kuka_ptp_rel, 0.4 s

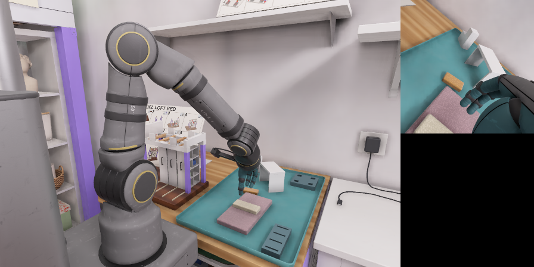R joints -1 -1 -39 137 61 30 -84, 382 -131 90, 1 15 -99, 100 -4 0, 44, tips 13 11 104, 20 68 105, 6 68 105. Torso joints 491. Base. Camera -244 -393 438, 80 54 -26, 56 -83 -2

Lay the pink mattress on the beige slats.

PTP_REL {A1 0.47, A2 3.50, A3 -0.09, A4 0.00, A5 6.36, A6 1.00, A7 -6.15}
GRIP(44.1)
